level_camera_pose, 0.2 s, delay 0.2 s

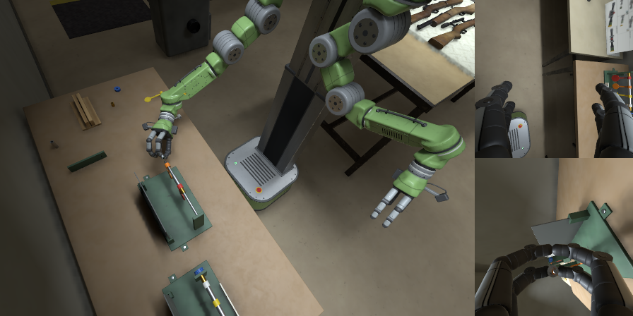R -207 822 465, -12 18 -98, 19 97 16, 0, tips 19 -8 130, 18 5 130, -18 12 130, -18 -13 131. L 560 687 241, -17 86 -48, -79 -41 -46, 126, tips 18 74 147, 18 -74 147, -18 -74 147, -18 74 147. Base. Camera 948, 10 86 50, 99 -12 0
R448706366488518402519597516000t500500500i500500500m500500500r500500500 L640672310483586452421459454126t500500500i500500500m500500500r500500500 B500500500

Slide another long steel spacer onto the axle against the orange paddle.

R449706365488517402521597515000t500502499i500497498m500497498r500504498
